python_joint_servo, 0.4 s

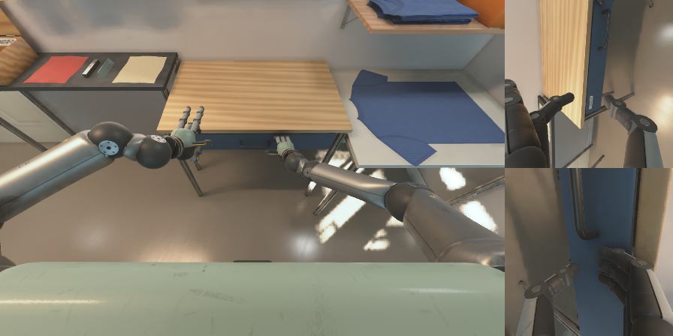R joints 44 29 -84 71 10 -33 77, 719 -130 722, 82 14 -56, 56 2 83, 30, tips 0 -25 145, 23 23 146, 0 23 146, -23 21 146. L joints 42 59 -53 130 -52 -52 120, 555 186 948, 73 -18 -66, -68 0 -74, 44, tips 0 31 145, 23 -102 129, 0 -30 146, -23 -103 129. Torso joints 737. Base. Head 0 57. Camera 123 1 1450, 54 0 -84, 0 -100 0
right.servo_j([0.764, 0.503, -1.461, 1.237, 0.170, -0.572, 1.345])
right.gripper.move(0.030)
right.move_thumb(0.000, -0.025, 0.145)
right.move_index(0.023, 0.023, 0.146)
right.move_middle(0.000, 0.023, 0.146)
right.move_ring(-0.023, 0.021, 0.146)
left.servo_j([0.734, 1.021, -0.922, 2.273, -0.913, -0.913, 2.101])
left.gripper.move(0.044)
left.move_thumb(0.000, 0.031, 0.145)
left.move_index(0.023, -0.102, 0.129)
left.move_middle(0.000, -0.030, 0.146)
left.move_ring(-0.023, -0.103, 0.129)
torso.move(0.737)
base.move(0.000, 0.000, 0.000)
head.move(0.001, 1.002)

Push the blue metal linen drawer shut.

right.servo_j([0.747, 0.534, -1.464, 1.298, 0.189, -0.596, 1.332])
right.gripper.move(0.034)
right.move_thumb(0.000, -0.027, 0.145)
right.move_index(0.023, 0.025, 0.146)
right.move_middle(0.000, 0.025, 0.146)
right.move_ring(-0.023, 0.032, 0.148)
left.servo_j([0.731, 1.025, -0.922, 2.276, -0.906, -0.913, 2.096])
left.gripper.move(0.048)
left.move_thumb(0.000, 0.033, 0.145)
left.move_middle(0.000, -0.032, 0.146)
head.move(0.001, 1.000)
